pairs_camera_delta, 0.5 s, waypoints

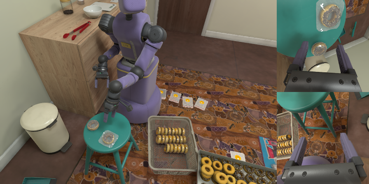R -236 -38 1126, -1 99 -13, -99 1 14, 68. L -151 133 907, -23 90 38, -46 25 -85, 57. Camera 1252, 2 -71 -70

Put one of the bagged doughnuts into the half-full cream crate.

R: position x=+0 y=+0 z=+0 rotation rx=+0.1 ry=+0.0 rz=+0.0 | L: position x=+11 y=+53 z=+10 rotation rx=-0.4 ry=-0.3 rz=+0.3
